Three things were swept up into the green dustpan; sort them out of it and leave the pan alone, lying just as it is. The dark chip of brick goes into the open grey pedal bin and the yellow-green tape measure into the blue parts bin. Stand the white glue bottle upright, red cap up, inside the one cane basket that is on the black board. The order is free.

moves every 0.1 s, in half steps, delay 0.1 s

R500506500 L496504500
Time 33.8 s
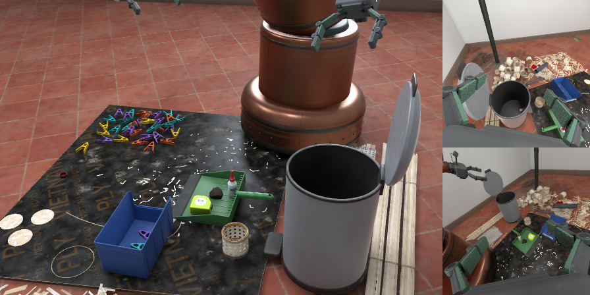C534 R448605614549553431418499442138e443614728 L571604515461550423421524557138e579503514

R494510498e488484531 L498516496500500498500e512518495
R494526498500500498500e473480546 L498532494500500496500e503534490
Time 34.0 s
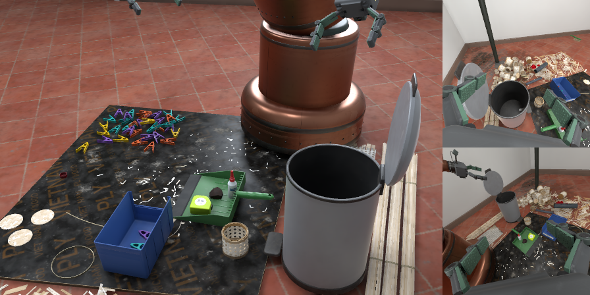C534 R448605614548553431418499442138e443614728 L572605515461550423421525557138e580503514

R494542498e461482556 L518550499502498492500e526538498
R494548498e459486556 L502550496500500498500e538544502
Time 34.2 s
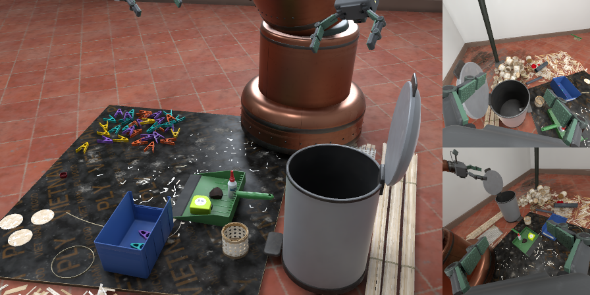C534 R447609615549554431418500442138e440613731 L572608515462552423422526557138e579506513

R496534498e463482552 L496540498498500504500e536542500
R498516498e471470546 Le518534497
